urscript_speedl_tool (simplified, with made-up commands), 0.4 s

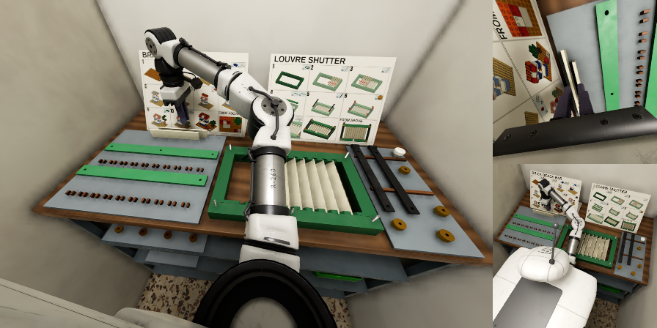R -224 320 542, 0 100 0, -12 0 -99, 13. Base. Camera 1239, 0 72 70, 100 0 0

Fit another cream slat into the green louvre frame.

speedl(in_tool([0.111, -0.022, 0.059, 0.00, 0.00, -0.02]), a=5)
rq_move(225)
set_base([0.000, 0.000, 0.000])
